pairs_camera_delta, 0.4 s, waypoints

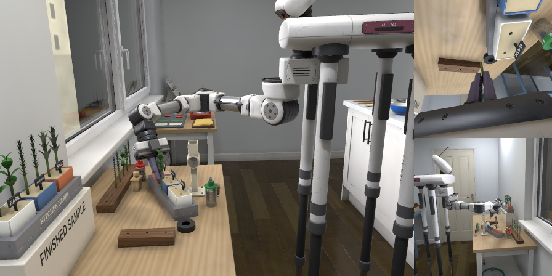R -155 124 1094, 33 90 -27, 84 -15 52, 5. Base. Camera 539, -3 -97 -25

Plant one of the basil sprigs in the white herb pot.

position x=+33 y=-1 z=+2 rotation rx=-0.9 ry=-33.3 rz=-8.5 grip=+2 | base forward=+0 left=+0 turn_left=+0.0
